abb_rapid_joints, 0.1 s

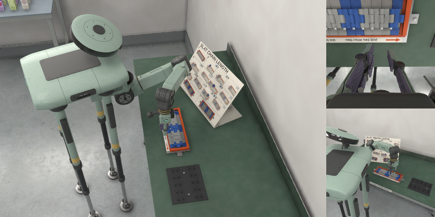R joints 9 110 62 119 58 103 61, 318 -344 982, 0 -1 -100, -30 -95 1, 29. Torso joints 573. Base. Camera -173 -1364 2349, 29 62 -73, 90 -43 -1
MoveAbsJ [9.0,109.9,61.9,118.9,58.5,102.6,61.1], vmax, fine, tool0;
g_MoveTo 28.9;
Set_torso [572.9];
Set_base [0.0,0.0,0.0];

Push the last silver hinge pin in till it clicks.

MoveAbsJ [4.6,112.0,54.1,120.2,51.5,106.6,59.9], vmax, fine, tool0;
g_MoveTo 64.7;
